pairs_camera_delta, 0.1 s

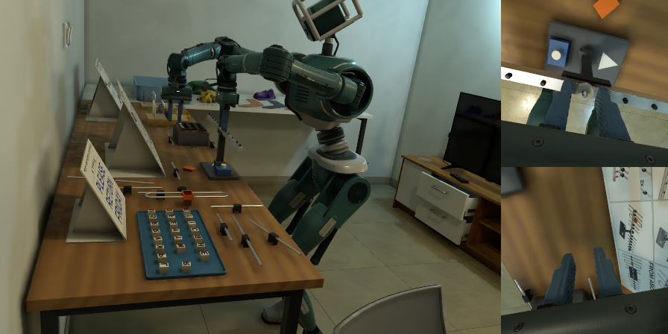R -287 -185 1679, -12 95 31, -95 -2 -31, 23. L -96 -147 1557, -11 95 29, -30 -31 90, 28. Base. Camera 509, 11 -95 -30

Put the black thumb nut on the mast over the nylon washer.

R: position x=+0 y=+0 z=+0 | L: position x=+0 y=-13 z=-7 rotation rx=+0.0 ry=+0.0 rz=-0.1 grip=+5 | base forward=+0 left=+0 turn_left=+0.0
